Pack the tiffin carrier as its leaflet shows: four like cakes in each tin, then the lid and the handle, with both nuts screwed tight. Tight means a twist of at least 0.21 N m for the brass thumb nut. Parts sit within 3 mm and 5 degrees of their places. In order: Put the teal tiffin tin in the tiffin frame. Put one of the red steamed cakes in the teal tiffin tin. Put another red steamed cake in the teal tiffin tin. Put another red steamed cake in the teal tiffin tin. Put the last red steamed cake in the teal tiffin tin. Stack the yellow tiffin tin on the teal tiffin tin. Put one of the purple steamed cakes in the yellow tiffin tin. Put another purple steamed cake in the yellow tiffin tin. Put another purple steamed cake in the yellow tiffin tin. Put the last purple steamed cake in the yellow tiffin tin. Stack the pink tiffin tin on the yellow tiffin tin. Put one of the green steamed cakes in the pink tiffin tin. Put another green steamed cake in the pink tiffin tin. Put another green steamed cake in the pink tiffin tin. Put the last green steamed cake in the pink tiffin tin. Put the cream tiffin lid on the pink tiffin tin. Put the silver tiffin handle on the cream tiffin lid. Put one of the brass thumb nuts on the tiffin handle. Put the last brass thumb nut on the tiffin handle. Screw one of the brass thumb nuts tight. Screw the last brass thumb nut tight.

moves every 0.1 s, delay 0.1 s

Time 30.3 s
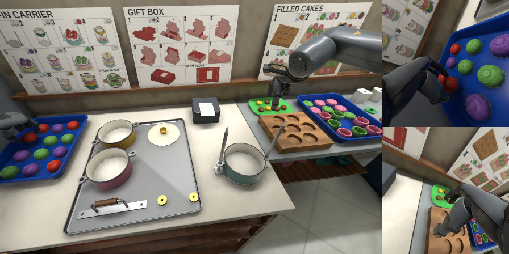C543 R578586380500600499527501596076t517500624i528593625m506593624r487540567e616531278 L341614357474595515467506406024t516481624i526426625m506456568r487459561e377571246 E493543

R520512512501496500500 L550477493
R507505504 L550477494500501500500
L550477494500502500500e496485487
L550477493e497485491
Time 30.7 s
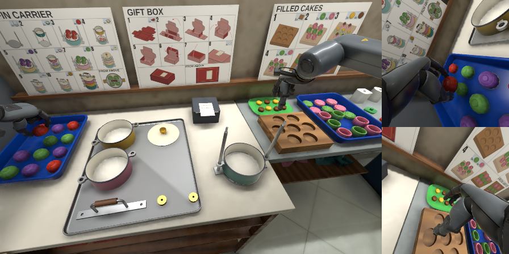C543 R585590384500600500522500598076t517500624i528593625m506593624r487540567e616533279 L362603355474595516465506406023t516481624i526426625m506456568r487459561e374565237 E493543

L550478494e498487494
L549478494500501499500
L550478494500502499500
L549477494
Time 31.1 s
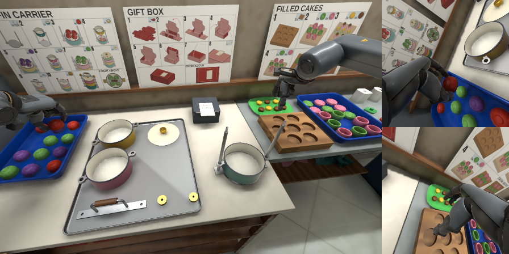C543 R585590384500600500522500598076t517500624i528593625m506593624r487540567e616533279 L384594352474595516464506407023t516481624i526426625m506456568r487459561e373559234 E493543

L550477494500502500500
L550478494
L549478494
L550477494499502499500
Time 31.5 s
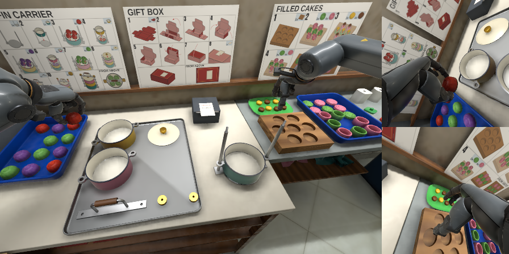C543 R585590384500600500522500598076t517500624i528593625m506593624r487540567e616533279 L409583349474595517462506408023t516481624i526427625m506456568r487459561e374558240 E493543

L550478494
L547480494500501500500
L529488497
hold
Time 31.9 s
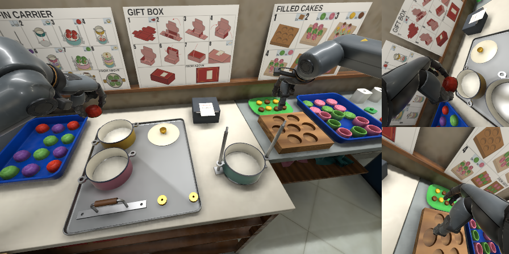C543 R585590384500600500522500598076t517500624i528593625m506593624r487540567e616533279 L427575347474595517460506409023t516481624i526427625m506456568r487459561e375559249 E493543

L499500500500501499500
L498500499
hold
L504499499
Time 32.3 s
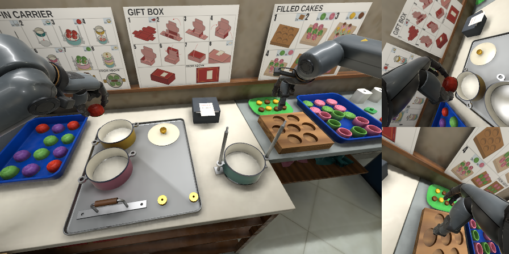C543 R585590384500600500522500598076t517500624i528593625m506593624r487540567e616533279 L427575347475595517460506409023t516481624i526427625m506456568r487459561e376559250 E493543

L523493498
L542487495500501500500
L552485494t502496499i500505499
L554487494500502500500
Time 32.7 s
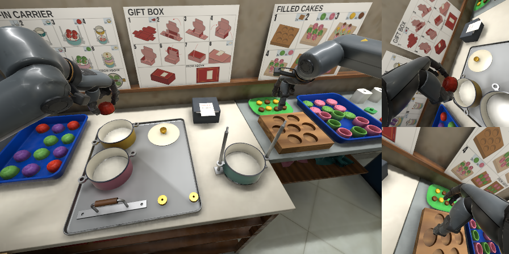C543 R585590384500600500522500598076t517500624i528593625m506593624r487540567e616533279 L442570346475595517459506409023t517481624i526427625m506456568r487459561e380560261 E493543

L554489494
L554491493500501500500
L553493493500502500500
L554494493
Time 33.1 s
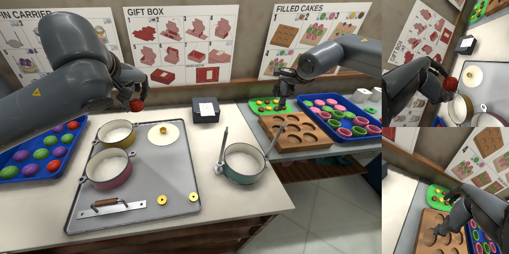C543 R585590384500600500522500598076t517500624i528593625m506593624r487540567e616533279 L463567343475595518457506410023t518481623i526427624m506456568r487459561e388560275 E493543

L554494493500502499500
L554493493
L553494493500501500500
L554494493500502500500t500495500i500504500
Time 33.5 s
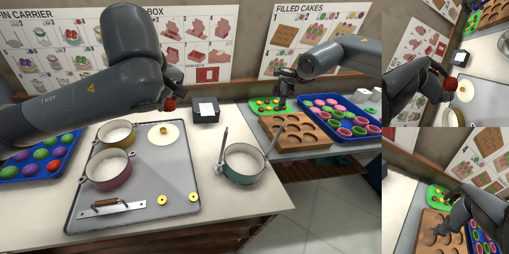C543 R585590384500600500522500598076t517500624i528593625m506593624r487540567e616533279 L487564341476595518455506411023t518481623i526427624m506456568r487459561e404557290 E493543

L554494493
L555493493500502499500e545484519
L554493493
L553494493500502499500
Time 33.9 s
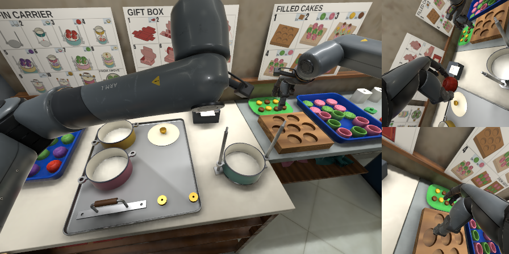C543 R585590384500600500522500598076t517500624i528593625m506593624r487540567e616533279 L510561338476595518453505412022t517480624i526427625m506456568r487459561e423551300 E493543

L554498493
L551504493501502500500
L538521495
L523539498500501499500
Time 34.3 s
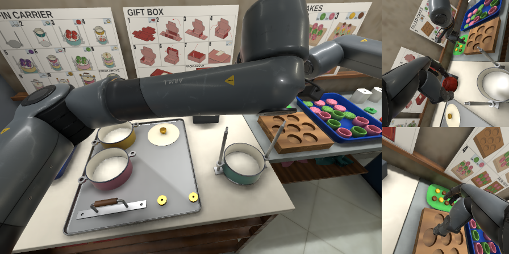C543 R585590384500600500522500598076t517500624i528593625m506593624r487540567e616533279 L533562335476595519451505413022t517480624i526427625m506456568r487459561e444546304 E493543

L509550500e500522500
L501554500e495523500
Re500499500 L499556500e492525500
L500554500e495523498
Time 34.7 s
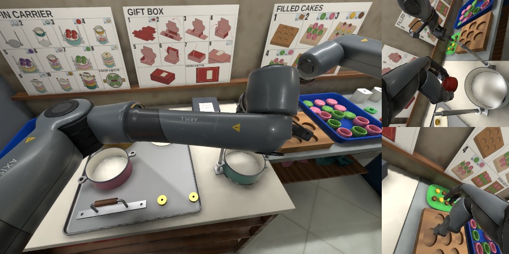C543 R585590384500600500522500598076t517500624i528593625m506593624r487540567e616533279 L537587335477595519451505413022t517480624i526427625m506456568r487459561e446556303 E493543

L500552500
L499549500
L499530500
L500512500
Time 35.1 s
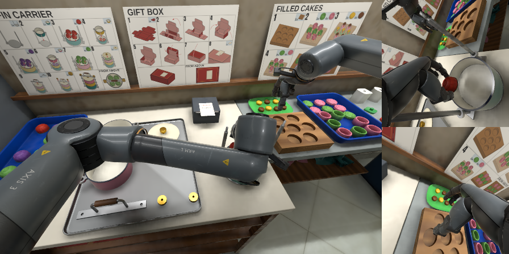C543 R585590384500600500522500598076t517500624i528593625m506593624r487540567e616532279 L537606335477595519451505413022t517480624i526427625m506456568r487459561e445565302 E493543

L500503499
hold
hold
hold
L499511500t500496499
